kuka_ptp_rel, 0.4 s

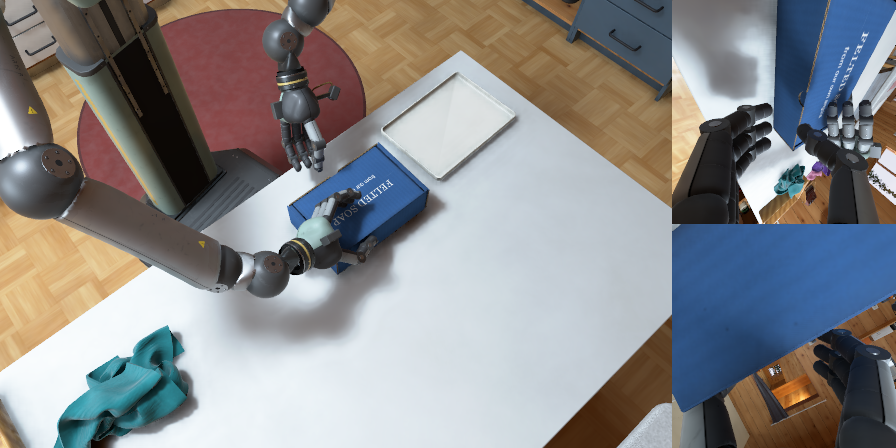R joints 72 28 -130 62 23 37 15, 630 -48 901, 13 90 -41, -84 32 44, 70, tips 0 -45 145, 23 43 147, 0 42 146, -23 43 146. L joints 49 42 -94 118 -14 -51 -82, 476 4 906, 53 -39 -76, 76 -17 62, 28, tips 0 24 145, 23 -22 147, 0 -22 146, -23 -22 146. Torso joints 857. Base. Camera 941 -458 1841, -32 36 -88, 79 61 -4

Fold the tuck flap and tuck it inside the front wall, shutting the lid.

R: PTP_REL {A1 2.78, A2 1.59, A3 -0.35, A4 2.67, A5 -1.01, A6 -0.01, A7 0.36}
R: GRIP(68.3)
R: SET_index({index_x 0.0, index_y 1.3, index_z 0.9})
L: PTP_REL {A1 2.77, A2 7.28, A3 5.29, A4 7.37, A5 -12.05, A6 2.16, A7 9.86}
L: GRIP(30.7)
L: SET_thumb({thumb_x 0.0, thumb_y 1.0, thumb_z 0.2})
L: SET_index({index_x 0.0, index_y -2.3, index_z -0.2})
L: SET_middle({middle_x 0.0, middle_y -1.4, middle_z 0.1})
L: SET_ring({ring_x 0.0, ring_y -2.3, ring_z 0.3})
